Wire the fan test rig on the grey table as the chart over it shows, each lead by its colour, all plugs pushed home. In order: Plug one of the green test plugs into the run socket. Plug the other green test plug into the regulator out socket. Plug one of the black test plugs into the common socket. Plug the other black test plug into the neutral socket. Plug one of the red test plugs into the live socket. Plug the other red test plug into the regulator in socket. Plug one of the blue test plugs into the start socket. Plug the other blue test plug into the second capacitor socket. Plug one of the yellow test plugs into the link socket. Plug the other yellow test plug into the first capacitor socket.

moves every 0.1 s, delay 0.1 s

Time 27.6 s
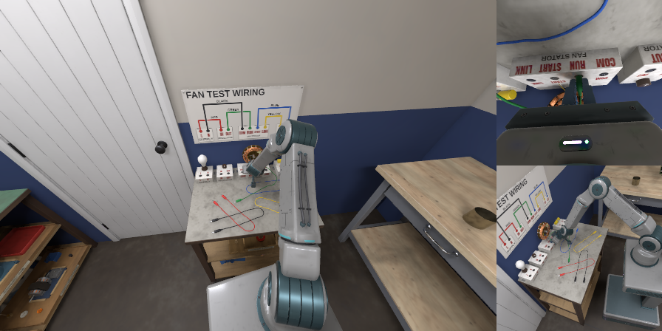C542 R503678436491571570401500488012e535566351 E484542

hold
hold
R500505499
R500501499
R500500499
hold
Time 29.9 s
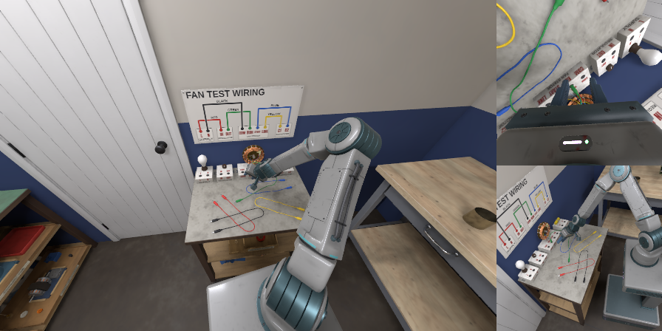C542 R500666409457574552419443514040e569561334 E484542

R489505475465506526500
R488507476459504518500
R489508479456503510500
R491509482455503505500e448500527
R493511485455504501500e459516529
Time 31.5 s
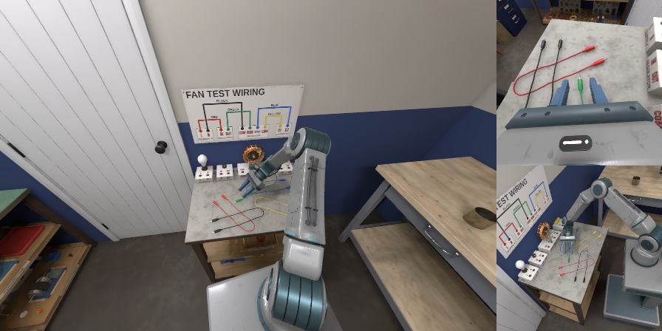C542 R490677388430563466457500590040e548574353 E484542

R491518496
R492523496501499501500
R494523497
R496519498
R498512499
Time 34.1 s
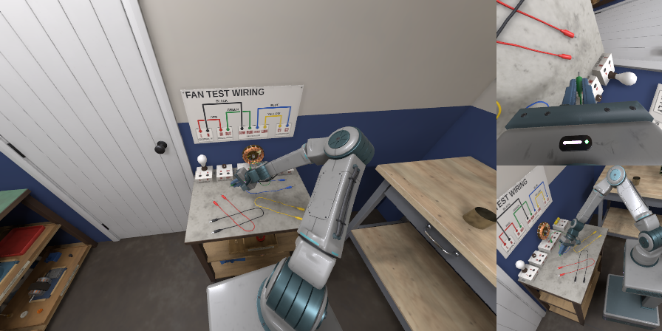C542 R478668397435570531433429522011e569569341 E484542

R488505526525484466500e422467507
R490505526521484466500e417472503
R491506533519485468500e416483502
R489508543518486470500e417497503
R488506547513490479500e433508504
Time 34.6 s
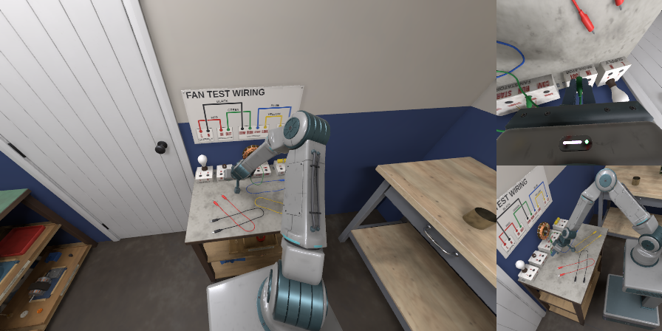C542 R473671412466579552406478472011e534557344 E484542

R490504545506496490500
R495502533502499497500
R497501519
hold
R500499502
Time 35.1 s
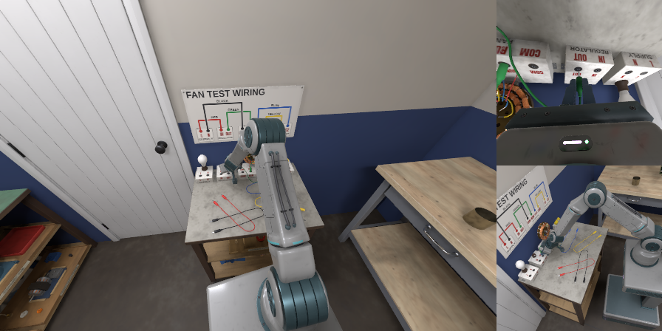C542 R468672431476577559408500462011e511562346 E484542

hold
hold
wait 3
R501501500
R501503499
R501505498
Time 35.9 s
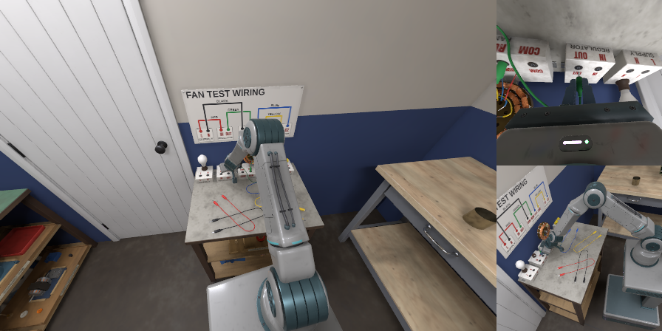C542 R468673431476577559407500462011e511562346 E484542

R500505498
R500506499
R500506500
R500505500
R500506500
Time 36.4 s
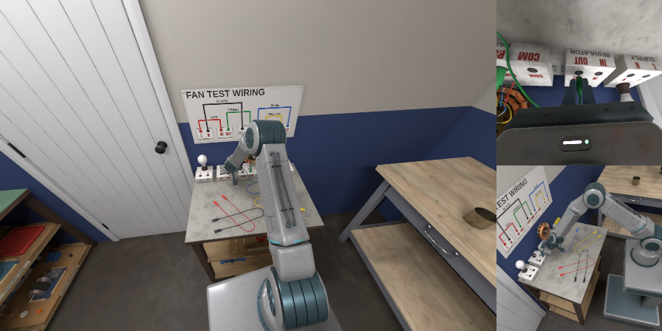C542 R468675431476577559407500462011e512564348 E484542

R500508500
R500509500
R500509500
R500511500
R500512500
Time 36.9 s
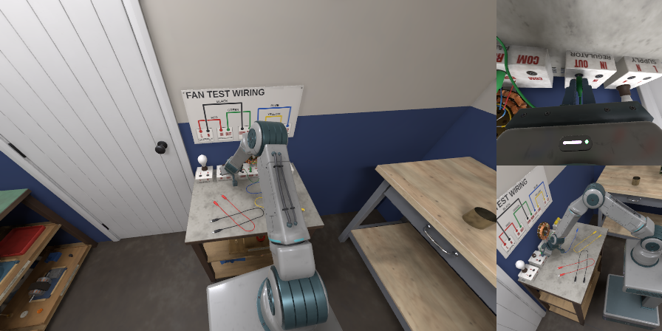C542 R468677431476577560407500462011e514566350 E484542

R500513500
R500510500
hold
hold
hold
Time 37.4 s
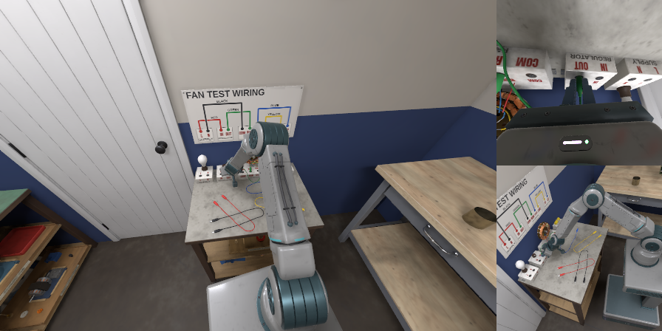C542 R468678431476576560407500462011e515567351 E484542

R500505500
R500500500
R500499500
hold
hold
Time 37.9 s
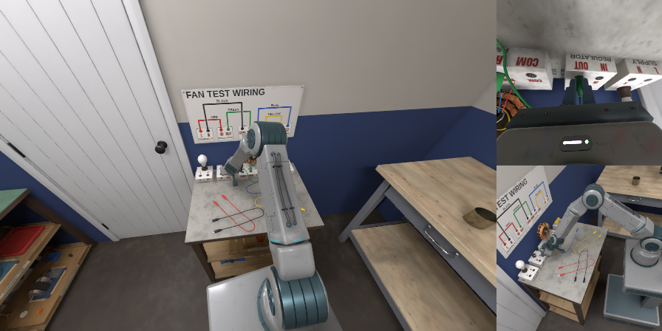C542 R468678431476577559407500462011e514566349 E484542

R500500500500500500517
hold
hold
hold
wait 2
R503493491
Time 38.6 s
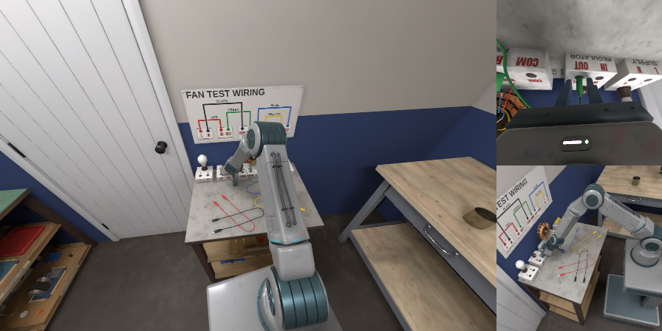C542 R468678431476577559407500462028e513566349 E484542

R505485480499501501500
R506476461497503505500
R505474447494506512512
R503479446489511523500
R500485452485516532500e574500495
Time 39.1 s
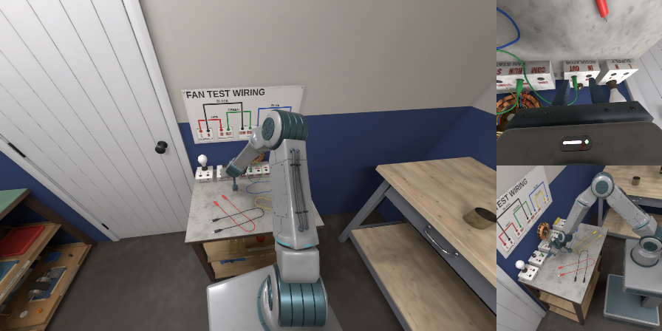C542 R471668413471578556406487469040e524555343 E484542

R497491457482518537500e582518500
R495493457481517540500e593541503
R495494458478516539500e594558501
R495496457473514537500e585566496
R492500456466512530500
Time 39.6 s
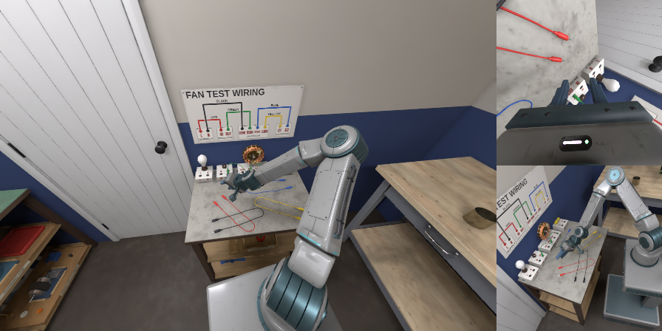C542 R469665389438566543432428513040e566568342 E484542

R491503457459509522500
R490508459453507513500
R491512463450506506500
R491513469450506501500
R491513474452507498500e436473513
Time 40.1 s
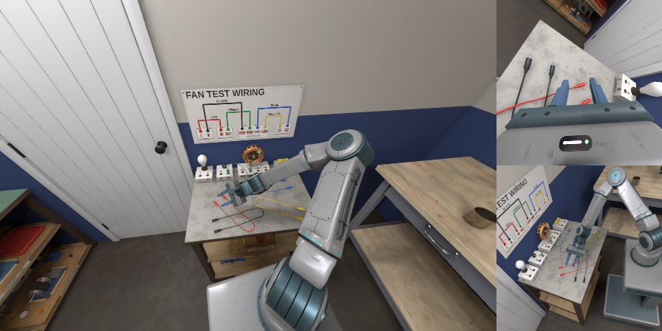C542 R465668367425566502459451577040e571570341 E484542

R492517478461507497500e455497516
R493521482471506498500e474513518
R495518488483504499500e487515515
R497512494e495511509
R499506498e499506503
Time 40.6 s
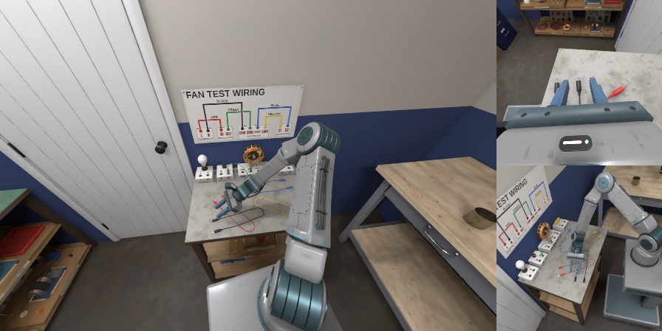C542 R462677358425562475468500595040e550569349 E484542

Re500502501
R500500500500500500500
hold
hold
hold
R496504498500500500484
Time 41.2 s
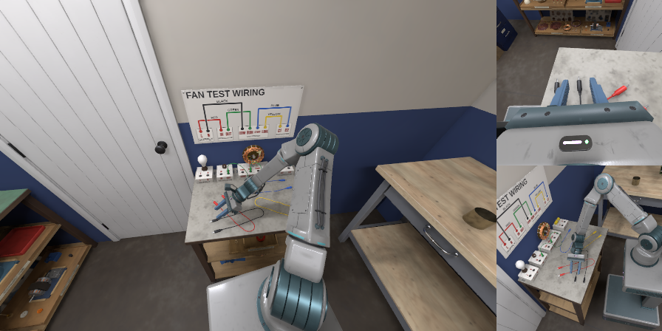C542 R461678358425562475468500595040e550570350 E484542

R493510497500499500500
R492517497
R493522497500499500500
R495521497
R497518498
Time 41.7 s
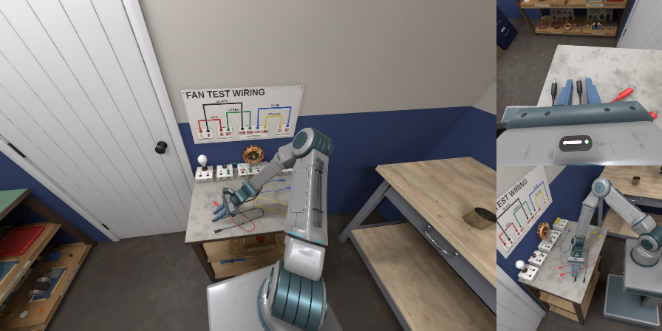C542 R458684356426561474467500594024e549576354 E484542

R499511499
R500506499
hold
hold
R500500500500500500476
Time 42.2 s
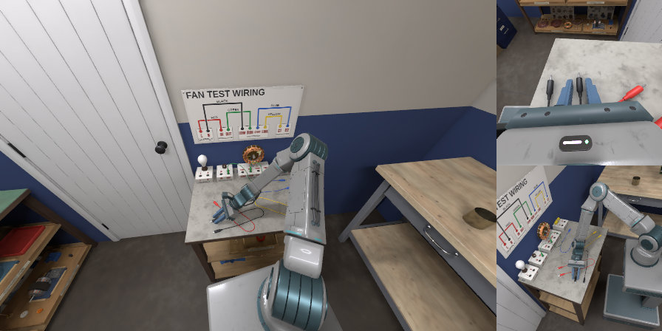C542 R457690356426561473466500594024e549582356 E484542

hold
hold
hold
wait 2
R501489501
R503476503502500500500
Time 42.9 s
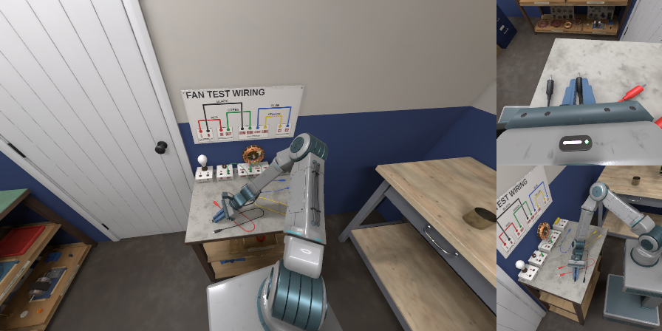C542 R457690356426561473466500594011e549582356 E484542

R509463510512497500500
R514458518524494501500
R517465522535493503500
R518477523543493504500
R520485527546493502500
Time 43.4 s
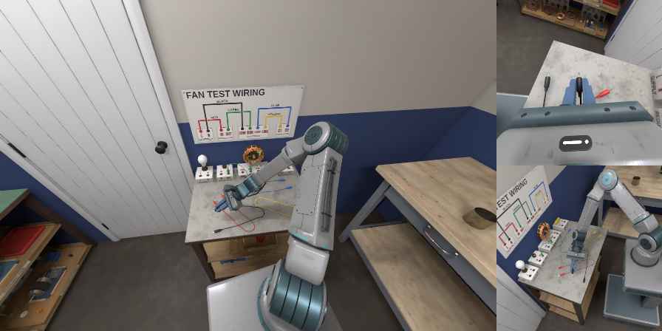C542 R463673363426566489460470587011e558567346 E484542

R521488531547494499500
R522491535545495494500
R524495538543494488500
R524499540537491478500
R523503541530489470500
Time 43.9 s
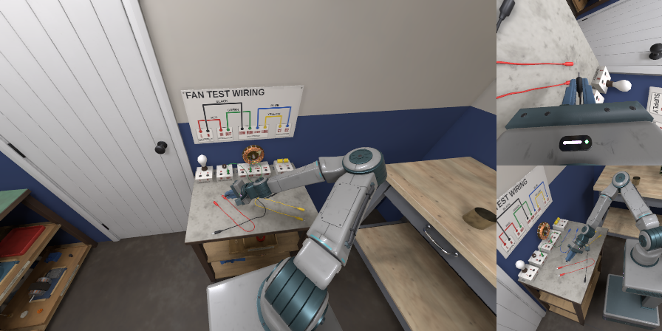C542 R474668379429561534447421531011e586583337 E484542

R520506541524486465500
R519507542519485462500
R519506544516484462500
R517505545515484463500
R516505553513486470500
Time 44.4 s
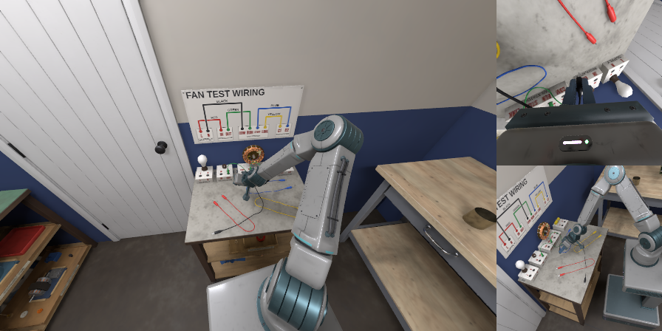C542 R485671402459577550409464481011e553557340 E484542

R514505560511489477500
R510505556506494487500
R504503546502498495500
R501501530
R500501515
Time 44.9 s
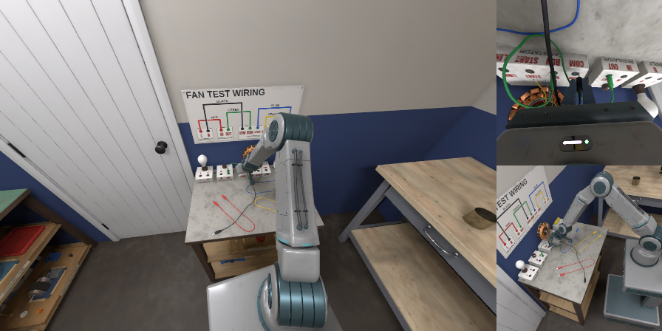C542 R491673430477579557408501462011e528559346 E484542

R500500505500501500500
hold
hold
hold
hold
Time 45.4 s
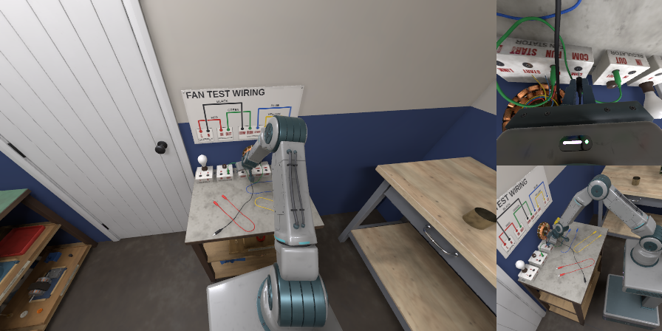C542 R490673434478579557407501462011e526561347 E484542

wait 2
R501501501
R501503501
R501505500
R500506500
R500506500
R500506500
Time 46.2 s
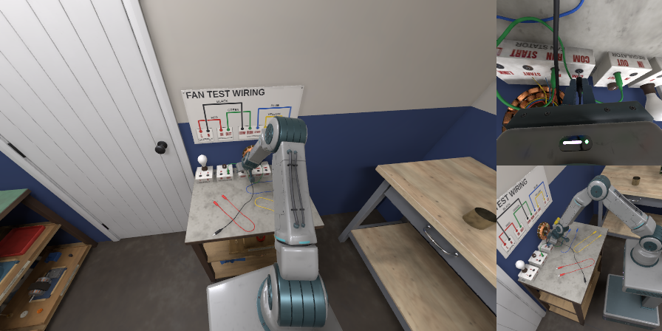C542 R491675434478579557407501463011e526562348 E484542

R500507500
R500509500
R500509501
R500508501
R500509501
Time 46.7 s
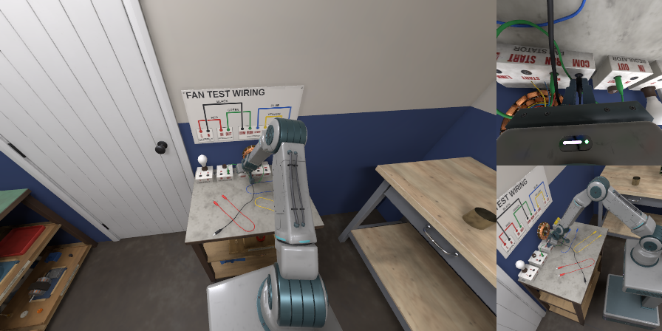C542 R491677434477579557407501462011e527564349 E484542

R500511501
R500513501
R500513501
R500501501500500500500
R500501501499500499500
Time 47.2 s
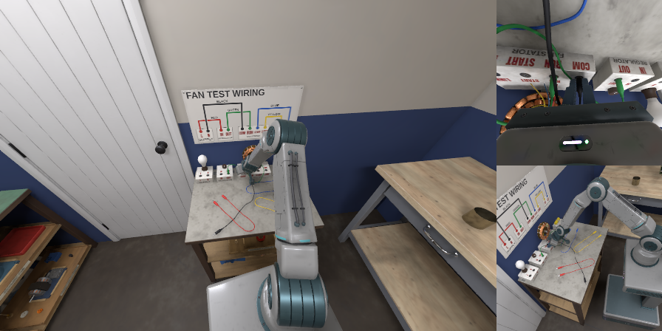C542 R490678434477578558407501462011e528565351 E484542

hold
hold
hold
hold
R500500501499500500500
R500499501
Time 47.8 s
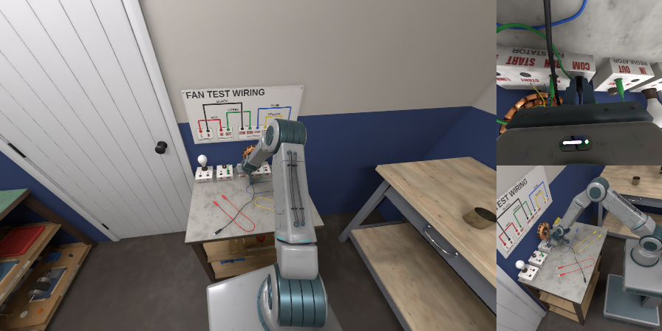C542 R491678434478578558407501462011e527565350 E484542

hold
hold
R500499500500500500517
hold
R500500500
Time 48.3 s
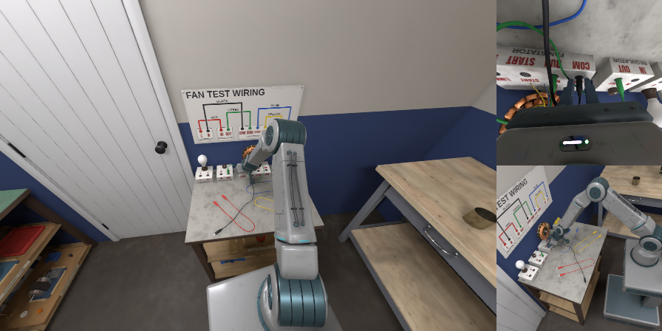C542 R491678434477579557407501462028e527565350 E484542

hold
hold
R501500500
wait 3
R501493492
R503486481
R502477463499501502500
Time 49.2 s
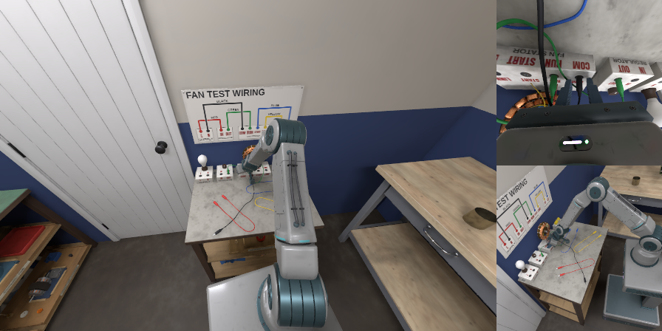C542 R491677433478579557407501462028e527563348 E484542

R498474448495503506512
R493477442489507516500
R490484444485511526500
R490490451483512532500
R489492457484512533500
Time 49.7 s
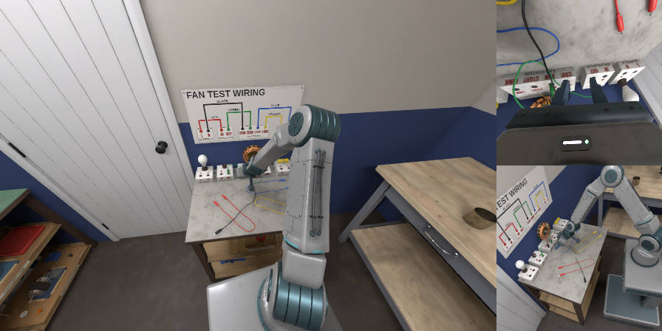C542 R489667407466580549406477473040e543551337 E484542

R486492457482511534500
R484493453480509535500
R483495451475507531500
R482498449469504525500
R479503449463502514500
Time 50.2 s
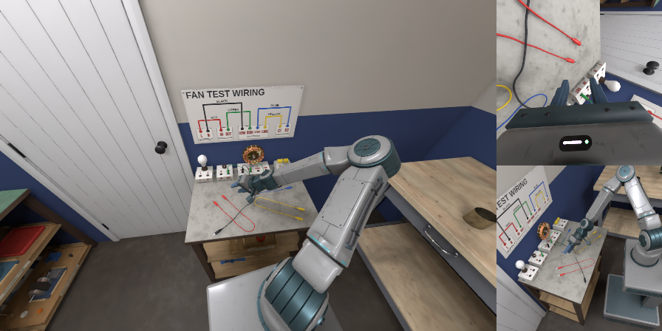C542 R482664382431565531434425509040e584571332 E484542

R480507451458500504500e463473512
R481509456456499496500
R484510461456499490500
R485511466457501487500
R485514468458502486500
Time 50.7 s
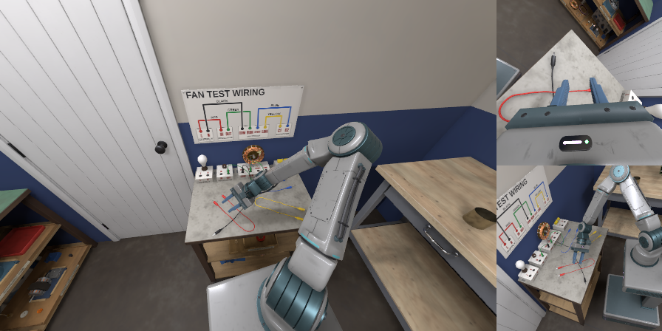C542 R473667357428568484439450561040e564561337 E484542

R487518473465502488500
R489522478476502492500
R493519485487502496500e491521517
R496512492495501499500
R499505497
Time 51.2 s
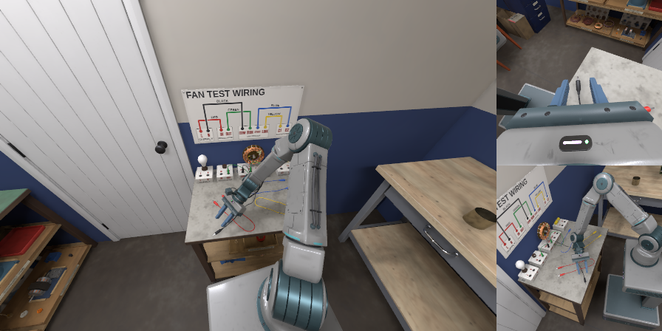C542 R467676344438562451438500578040e544566349 E484542

hold
hold
R498505498500500500484
R495511495
R493518494500499500500
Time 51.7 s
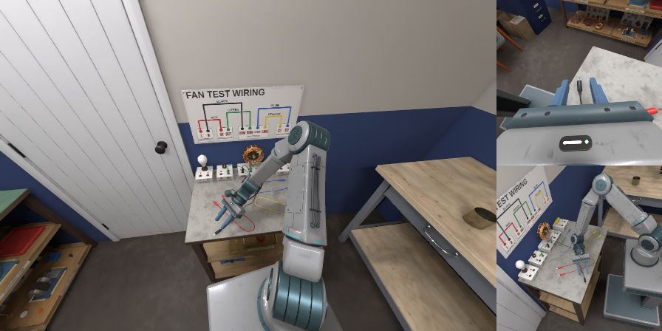C542 R466678344438561451438500578038e544568350 E484542

R494523493
R496522495
R498518497501500500500
R499511499
R500506500
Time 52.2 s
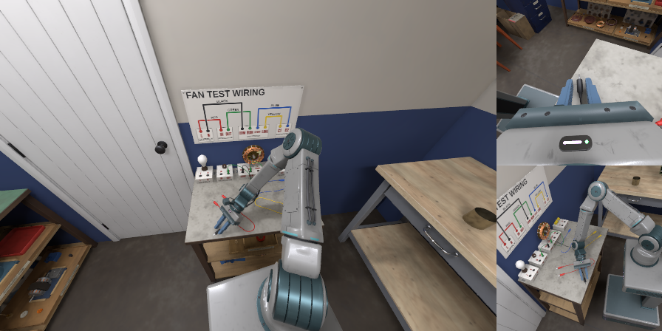C542 R464688341439561450437500578024e542577355 E484542

hold
hold
R500500500500500500476
hold
hold
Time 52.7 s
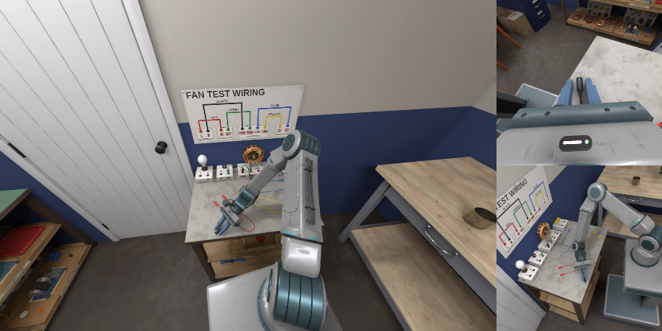C542 R464690341439562450437500578022e542579356 E484542

hold
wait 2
R499489501
R498476504502499500500
R495463512511497504500
R491457521522495509500
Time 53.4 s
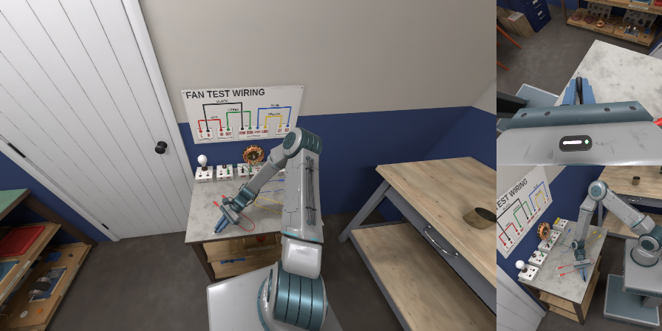C542 R463685341439562451437499577011e542574354 E484542

R490464526533494514500
R489476528540494517500
R488485532544495517500
R487489537546496515500
R485492542546496508500
